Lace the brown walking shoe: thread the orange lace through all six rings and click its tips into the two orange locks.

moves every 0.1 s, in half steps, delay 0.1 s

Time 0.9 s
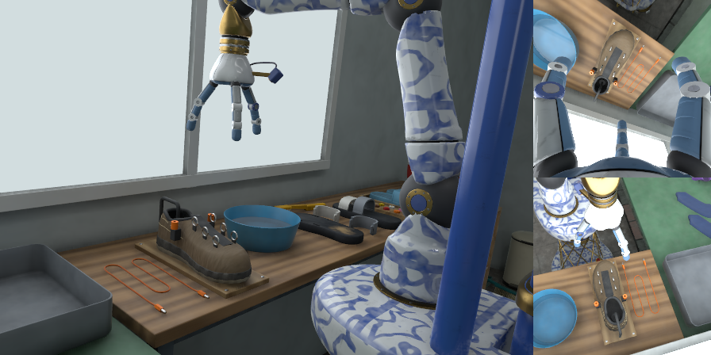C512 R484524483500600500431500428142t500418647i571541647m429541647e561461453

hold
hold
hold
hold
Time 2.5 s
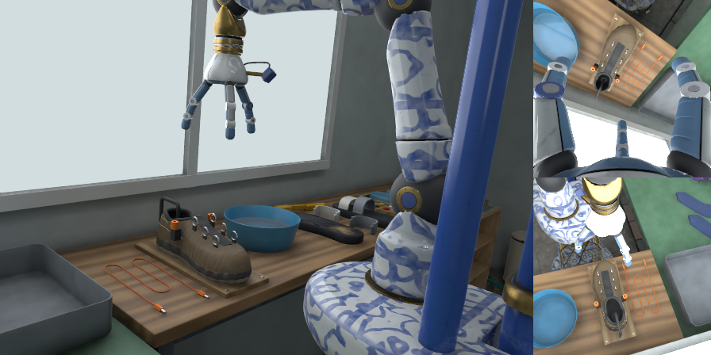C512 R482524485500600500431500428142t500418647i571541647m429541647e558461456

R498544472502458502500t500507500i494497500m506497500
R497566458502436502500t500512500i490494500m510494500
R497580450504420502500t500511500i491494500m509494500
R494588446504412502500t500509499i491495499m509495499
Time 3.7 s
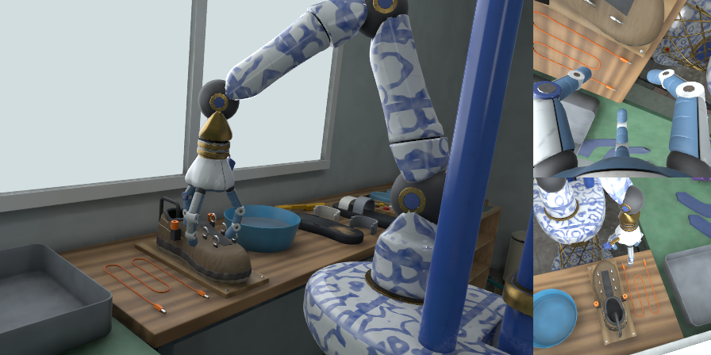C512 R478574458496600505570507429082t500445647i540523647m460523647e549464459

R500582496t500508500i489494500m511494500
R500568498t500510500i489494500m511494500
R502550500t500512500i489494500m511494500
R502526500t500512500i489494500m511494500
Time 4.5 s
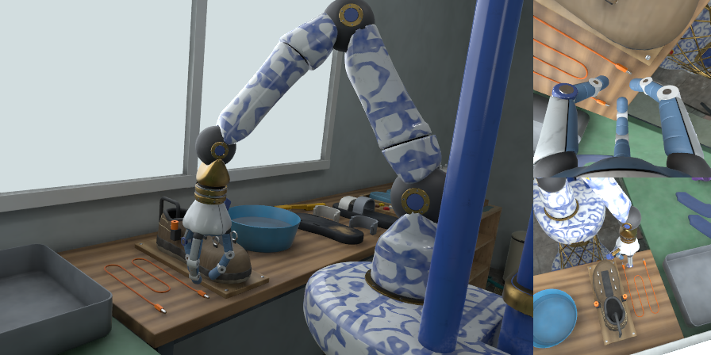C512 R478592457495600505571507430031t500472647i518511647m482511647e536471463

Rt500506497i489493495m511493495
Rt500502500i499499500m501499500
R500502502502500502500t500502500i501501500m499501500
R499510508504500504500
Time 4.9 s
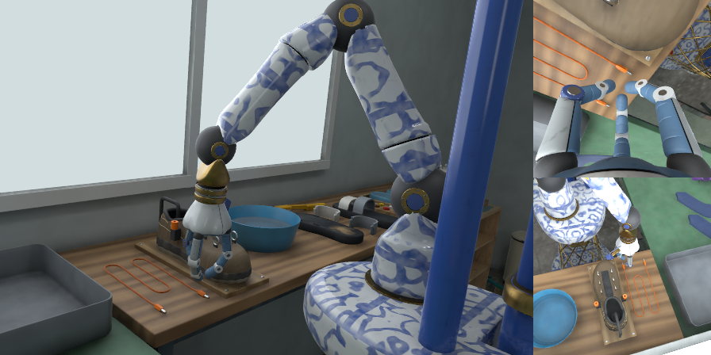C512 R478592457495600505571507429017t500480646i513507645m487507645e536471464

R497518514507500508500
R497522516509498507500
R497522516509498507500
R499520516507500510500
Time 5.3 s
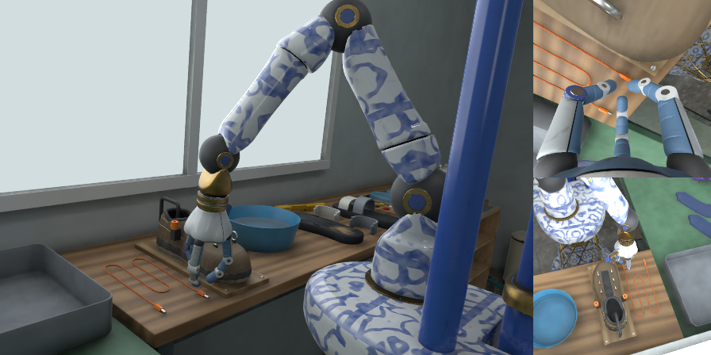C512 R478596460491599510571514431020t500482646i516509646m484509646e535471462

R499520514507500510500
R499520510506498506500
R498520506
R500518504502500502500
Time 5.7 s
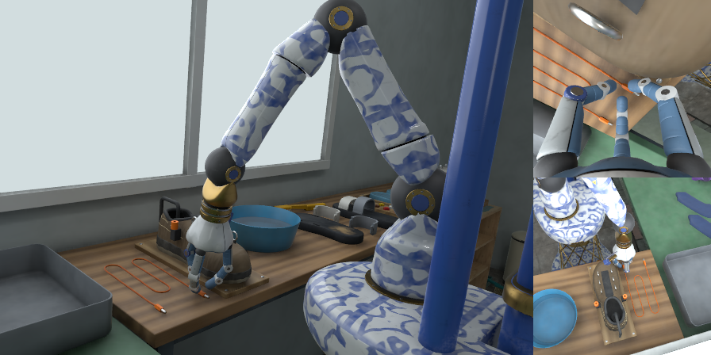C512 R477601463486598514571520432021t500482646i516509646m484509646e532472460

R500516502
hold
Ri502501501
hold
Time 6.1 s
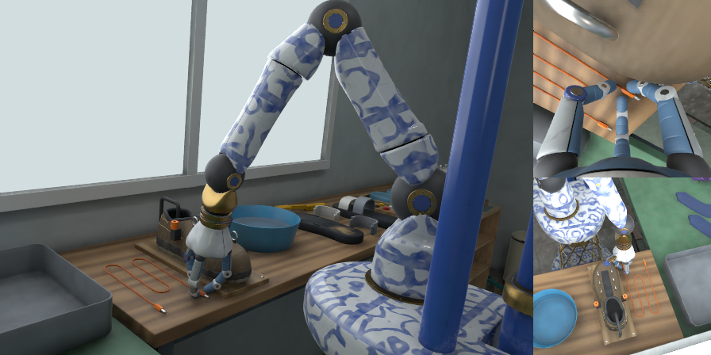C512 R477603463485598515570521432019t500482646i514508646m484509646e530473459

Ri503501502
hold
Ri504502502
Rt500504500i499499501m503498501
Ri497498500
Rt500504500m504498500
Rt500504500i496497500m505498500
Rt500504500i496498500m504498500
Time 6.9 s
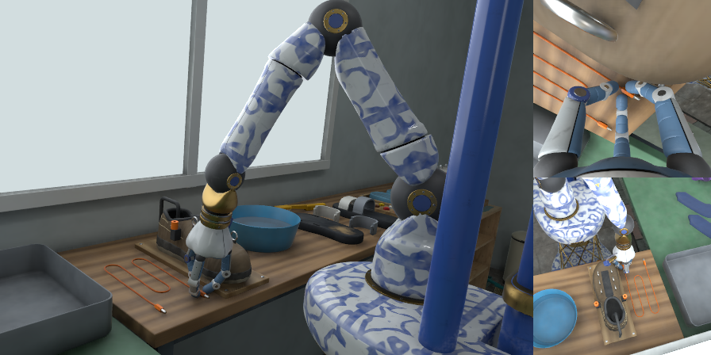C512 R477603463485598515570521432012t500486646i512507646m487507647e530473459

Rt500504500i496498500m504498500
Rt500504500i500501500m500501500
Rt500504500i501501500m500501500
Rt500504500
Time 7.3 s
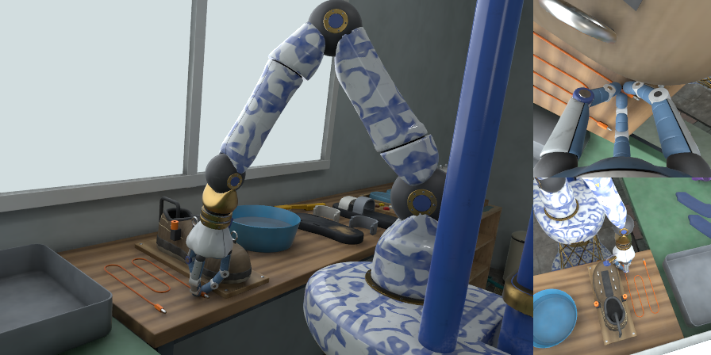C512 R477603463485598515570521432005t500491646i509505647m490505647e530473459

Rt500505500
Rt500502500
Rt500504498i495497498m505497498
Rt500506496i492495496m508495496
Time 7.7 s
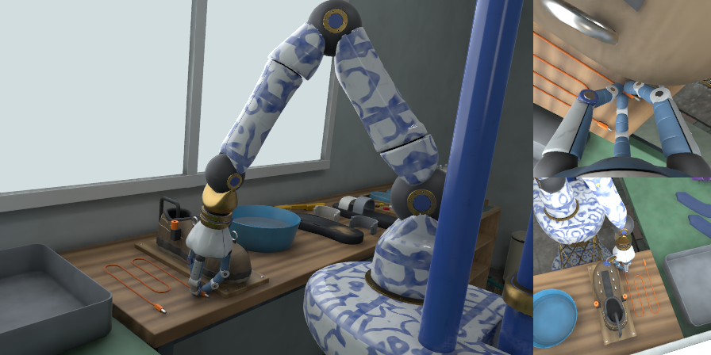C512 R477603463485598515570521432004t500493647i510506646m490506647e530473459

hold
hold
hold
R502496500
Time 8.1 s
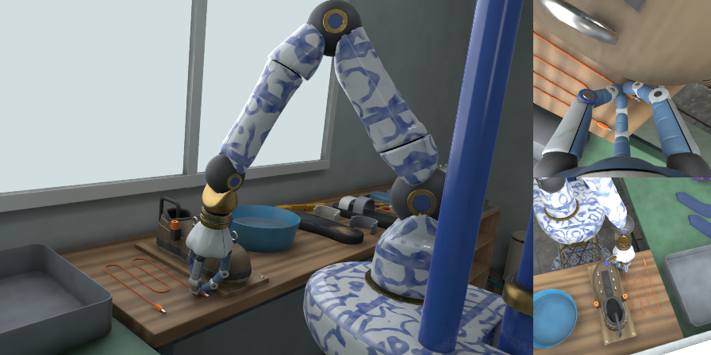C512 R477603463485598515570521432001t500494646i509504646m491505646e530473459

R502490498
R500482498
R500476500
R500474500
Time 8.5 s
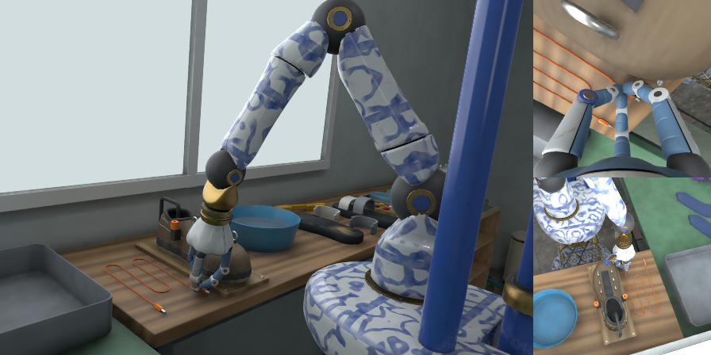C512 R477601463485598515570521432001t500494646i509504646m491504646e531472459

R500476500
R500486500
R500494500498500498500
hold
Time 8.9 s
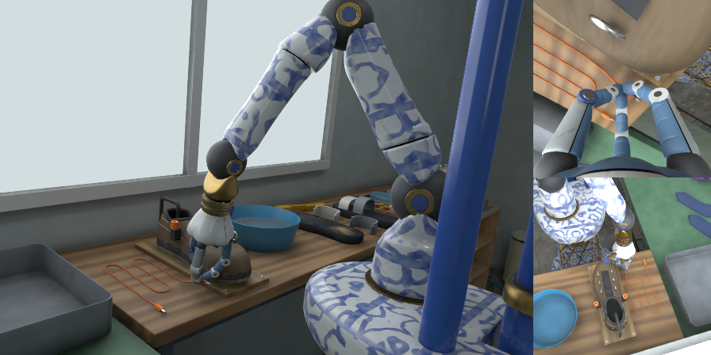C512 R477597463485598515570521432001t500494646i509504646m491504646e535470459

R500500502500500500500
hold
hold
R496484498500520496500
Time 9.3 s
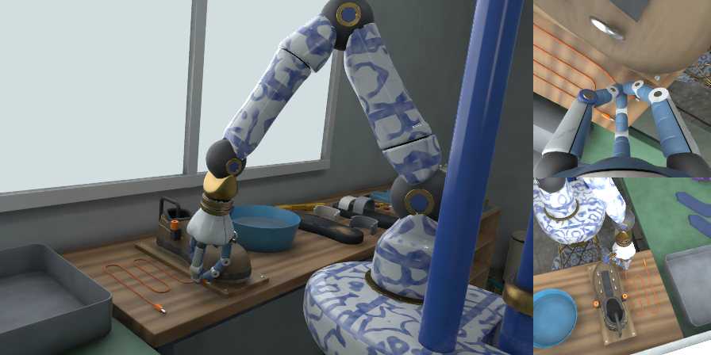C512 R477597463485598514570520432001t500494646i509504646m491504646e535470460

R494466496501542492500
R494452494507562487500
R496444496511576485500
R500448502513578487500
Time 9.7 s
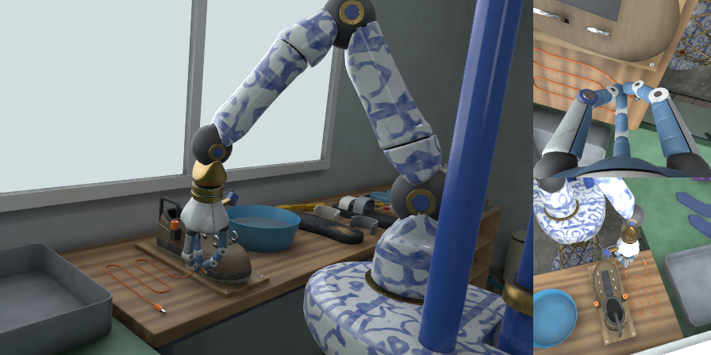C512 R477589462497598520544519412001t500494646i509504646m491504646e535470457

R509458509515574489500
R517468519519572491500
R526472528525574490500
R535476538532576492500
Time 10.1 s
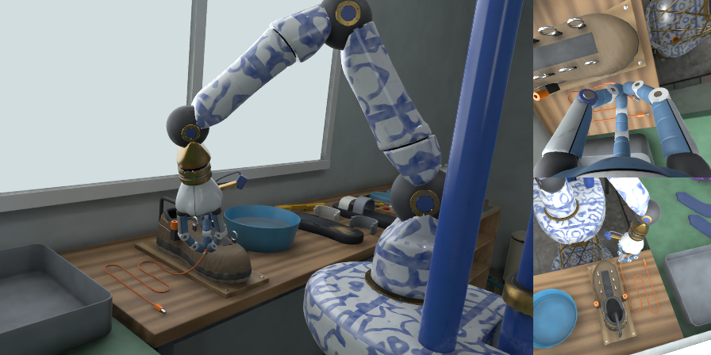C512 R480580465518595527493529405001t500494646i509504646m491504646e533471453

R541480543538578495500
R541484547542578497500
R537486548544574497500
R533490548546566499500
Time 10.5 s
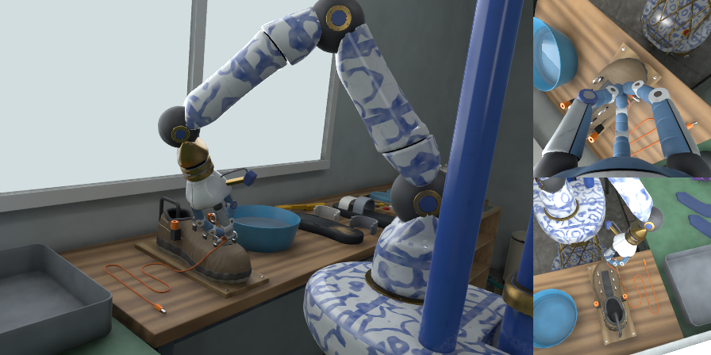C512 R489575475539585535446552434001t500494646i509504646m491504646e529472451

R527494544544556501500
R516498533534540500500
R501504520522524500500
R487514509510512501500
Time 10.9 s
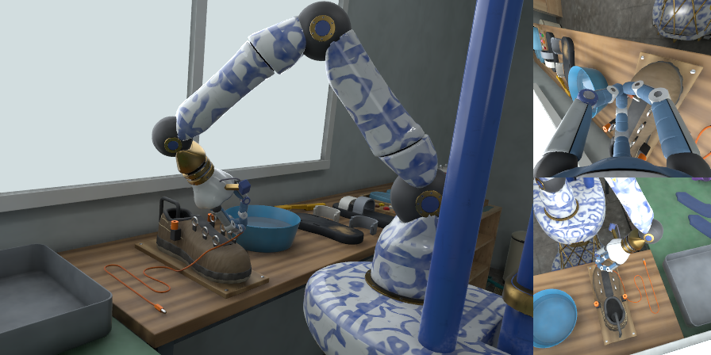C512 R494574483554574540429565474001t500495646i509504646m491504646e524476449

R478518504504504500500
R484514503
R494506500500498500500
hold
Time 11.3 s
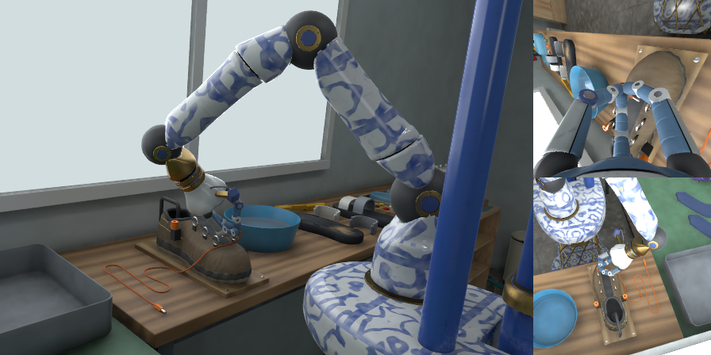C512 R491577484555573541428566479001t500495646i509504646m491504646e519480450

hold
hold
R492502495504486506500
R483506487507474510500
R481508485503468516500
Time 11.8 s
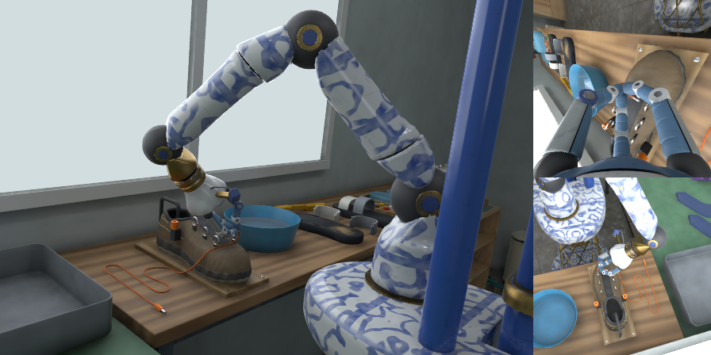C512 R490577484552573544428565476001t500495646i509504646m491504646e519480449

R483508489497468520500
R489506493490474523500
R494506496484478523500
R498504500480484525500i493496496m507497496
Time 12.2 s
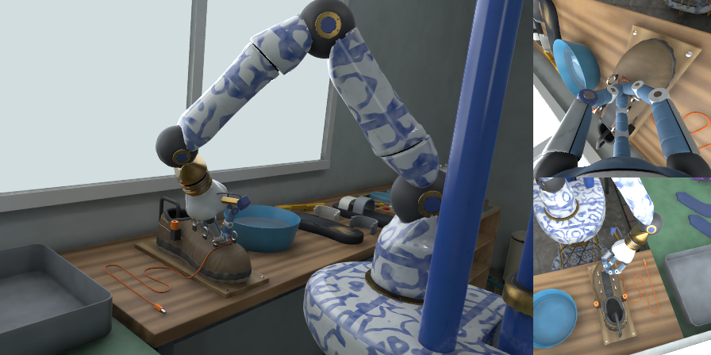C512 R486579481531579552427555460000t500495646i508504646m492504646e526475446

R500502500478490526500t500506497i492496496m508496496
R500502500481494521500t500507496i491495495m509495495
Rt500508496i490495494m510495494
R500500500496500502500
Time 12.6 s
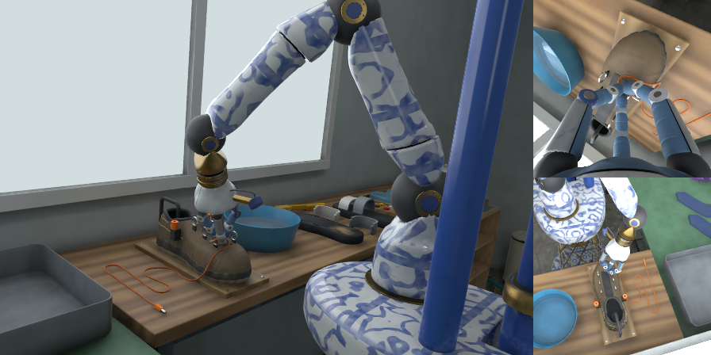C512 R485581481512590542423535447000t500495646i508504646m492504646e536468449

hold
hold
R500502500494500506500
R500504500489500513500
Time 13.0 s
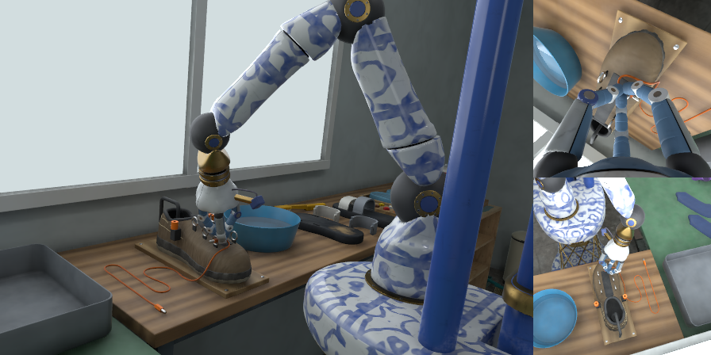C512 R485581481511591541423534446000t500495646i508504646m492503646e537468449

R502502500491500511500t500503497i494498496m507498496
Rt500495499i501502499m500502499
Rt500490500i505504501m495505501
Rt500491501i506505502
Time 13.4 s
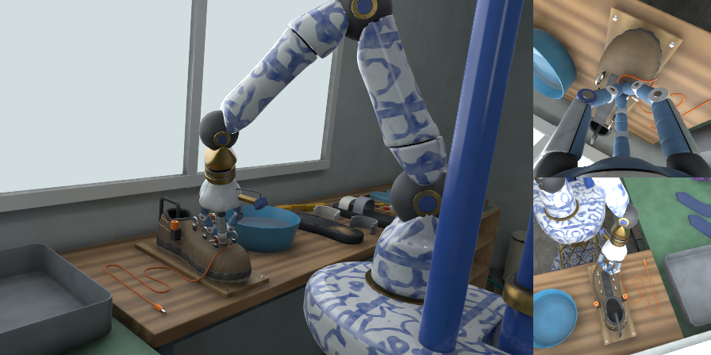C512 R485581481505593536421526445001t500493646i508503645m491503645e540467450

Ri506505502m495506502
Ri505505502m496505502
Ri503504501m497505501
Ri502503501m498505501
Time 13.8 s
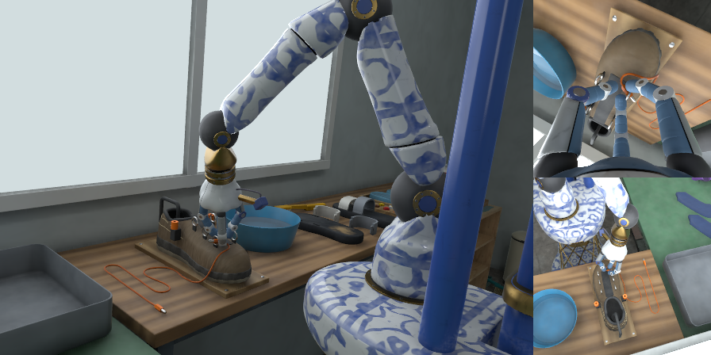C512 R485581481505593536421526445016t500484646i515507646m486506646e540467450

Ri500502501m500505501
Ri499501500
R500498500i498499499
R500486500m502503500
R498472498500498498500i497498499m503502499
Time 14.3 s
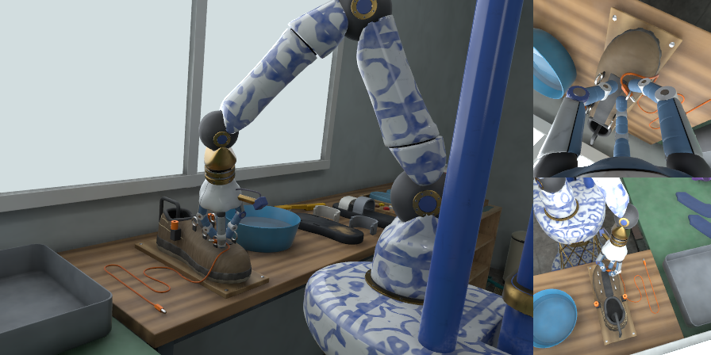C512 R485581481505593536421526445020t500484647i516510647m483509648e540467450

R498474496501492492500m503501499
R494486496503484488500i499499500m501498499
R492496495505476482500m500497500
R491500491506468474500
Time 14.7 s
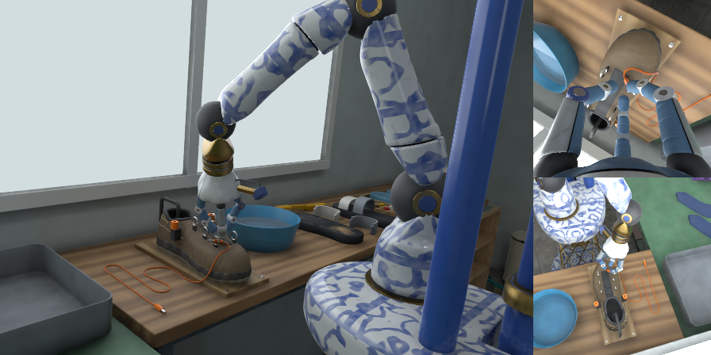C512 R484576480507593537426530440017t500484647i514508646m486511647e541466450

R487502485507458463500
R483504481507448455500
R481506479504442448500
R481506479502444444500
